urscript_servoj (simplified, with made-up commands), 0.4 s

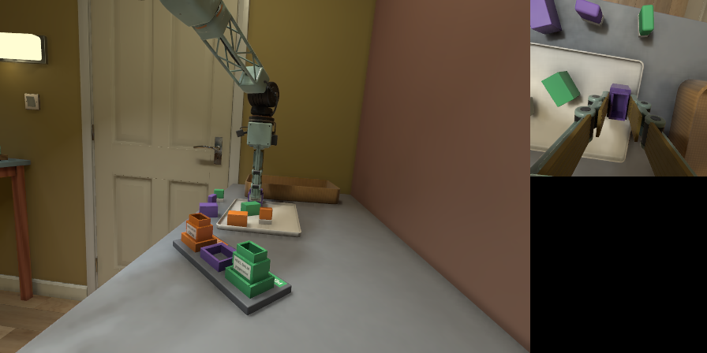R joints -15 65 51 0 64 -119, 1042 273 62, 0 0 -100, 72 69 0, 34. Torso joints 143. Base. Camera 441 -385 252, 69 71 -15, 72 -69 8
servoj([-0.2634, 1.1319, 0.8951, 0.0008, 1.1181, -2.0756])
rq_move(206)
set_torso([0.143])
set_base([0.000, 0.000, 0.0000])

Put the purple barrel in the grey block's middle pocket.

servoj([-0.2588, 1.0888, 0.9285, 0.0008, 1.1273, -2.0453])
rq_move(218)
set_base([0.000, 0.000, 0.0003])
